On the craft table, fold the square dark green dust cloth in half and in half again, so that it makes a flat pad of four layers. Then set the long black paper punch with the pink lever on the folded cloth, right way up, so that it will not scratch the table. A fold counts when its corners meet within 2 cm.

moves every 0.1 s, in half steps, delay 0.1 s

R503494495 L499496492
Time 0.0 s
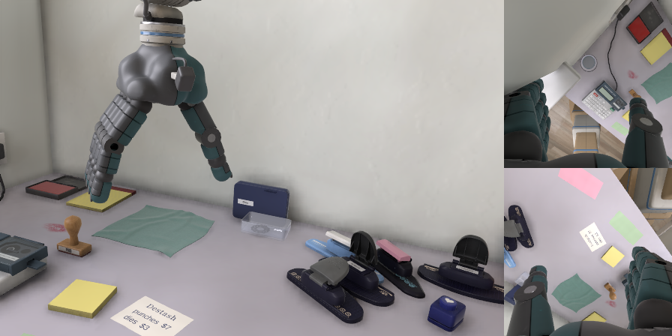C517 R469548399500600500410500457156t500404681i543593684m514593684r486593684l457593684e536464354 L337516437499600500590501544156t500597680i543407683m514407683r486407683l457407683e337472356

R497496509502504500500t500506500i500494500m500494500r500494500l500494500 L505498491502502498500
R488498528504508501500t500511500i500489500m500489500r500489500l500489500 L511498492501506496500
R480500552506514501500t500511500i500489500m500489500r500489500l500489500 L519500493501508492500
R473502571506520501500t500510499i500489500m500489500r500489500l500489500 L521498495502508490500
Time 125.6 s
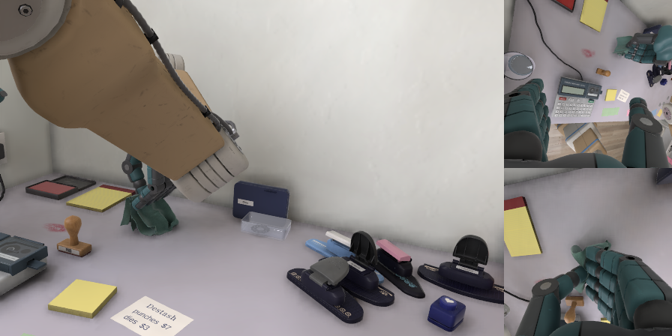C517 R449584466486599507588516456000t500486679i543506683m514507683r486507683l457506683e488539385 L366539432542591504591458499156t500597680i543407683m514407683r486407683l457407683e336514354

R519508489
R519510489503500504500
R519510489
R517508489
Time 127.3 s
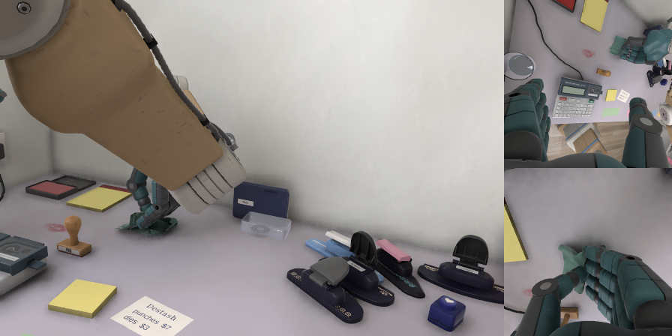C517 R449595467491600504589510455000t500486679i543507683m514507683r486507683l457506683e482542385 L365539433542591504591458499156t500597680i543407683m514407683r486407683l457407683e336514354

R477504506496500490500
R477504506498500490500
R477506506498500490500
R478506503499500492500
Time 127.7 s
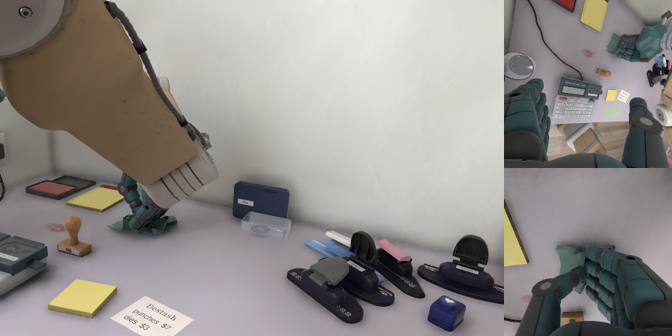C517 R444597469499600501590501455000t500486679i543507683m514507683r486507683l457506683e472542389 L365539432542591504591458499156t500597680i543407683m514407683r486407683l457407683e336514354

R488500502
R496496499
hold
hold
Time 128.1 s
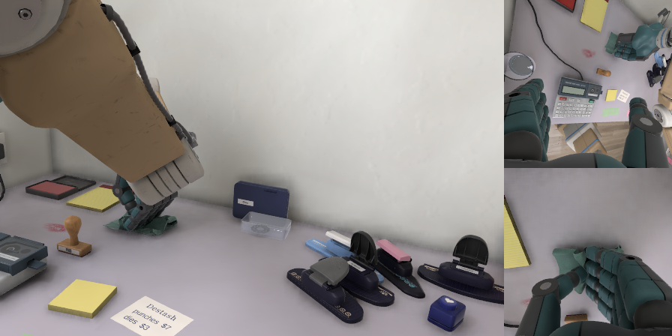C517 R443597469500600501590501456000t500486679i543507683m514507683r486507683l457506683e470542389 L365539432542591504591458499156t500597680i543407683m514407683r486407683l457407683e336514354

R499494496t500525487i500489495m500489495r500489495l500489495
R499490496t500512493i500501498m500501498r500501498l500501498
Rt500486500i500515500m500515500r500515500l500515500
R501490496t500469502i500531501m500531501r500531501l500531501
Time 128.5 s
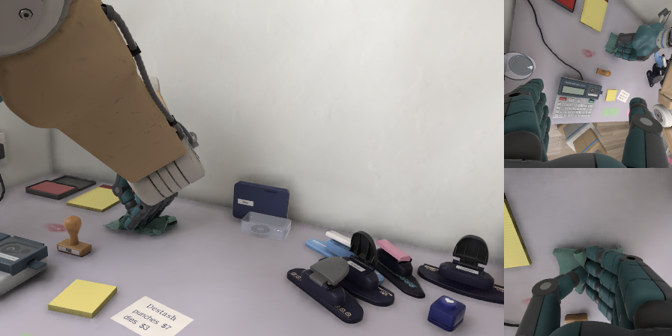C517 R443597469500600501590501455005t500483678i543514683m514514683r486514683l457514683e470542389 L365539432542591504591458499156t500597680i543407683m514407683r486407683l457407683e336514354

R499490496t500465503m500529501r500529501
R500488498t500472501i500519500l500519500
R500486498t500484500i500514499m500514499r500514499l500514499
R499480496
